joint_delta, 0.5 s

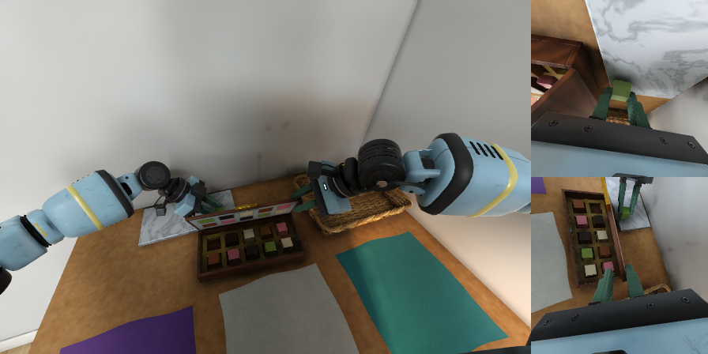R joints 112 53 -90 119 -99 49 -36, 502 -119 149, 30 55 -78, 90 10 42, 22. L joints 95 35 -79 78 107 -59 -59, 579 101 43, 0 -66 -75, 100 0 0, 28. Torso joints 396. Base. Head -6 43. Camera 201 -8 525, 73 -7 -68, -10 -99 0

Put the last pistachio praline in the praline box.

R501500500501500501500500 L516595513540548457455499 B500500500 E499500
